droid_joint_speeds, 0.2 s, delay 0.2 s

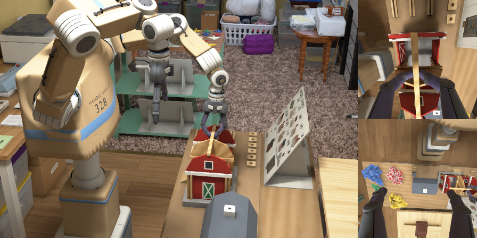R joints 158 18 -126 93 -84 61 57, 336 -235 535, 0 0 -100, 0 100 0, 126, tips 0 -74 146, 0 74 147. L joints 108 6 -127 71 -61 31 -24, 462 157 236, -5 -4 -100, 100 -1 -5, 5, tips 0 9 145, 0 -13 145. Torso joints 619. Base. Camera 583 -1530 1181, -13 88 -46, 99 14 -1

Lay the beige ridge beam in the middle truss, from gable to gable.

[0.00, 0.00, 0.00, -0.01, 0.00, 0.00, 0.00, 0.00, 0.000, 0.000, 0.000, 0.000, 0.000, 0.000, -0.06, -0.04, -0.03, -0.09, 0.03, 0.00, -0.03, 1.00, 0.000, 0.000, 0.000, 0.000, 0.000, 0.000, 0.000, 0.000, 0.000, 0.00]
